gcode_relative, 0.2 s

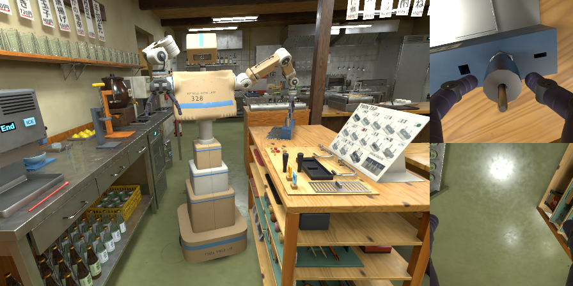R 488 -283 1140, 0 0 -100, 0 100 0, 126, tips 0 -74 146, 0 74 147. L -8 688 985, 0 0 -100, -68 74 0, 49, tips 0 33 146, 0 -33 147. Base. Camera 1482 -296 1296, -93 23 -30, 25 97 -4

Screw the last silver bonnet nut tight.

T2 G91 G1 X0.2 Y0.1 Z0.1 A0.0 B0.1 C23.1 S49.0
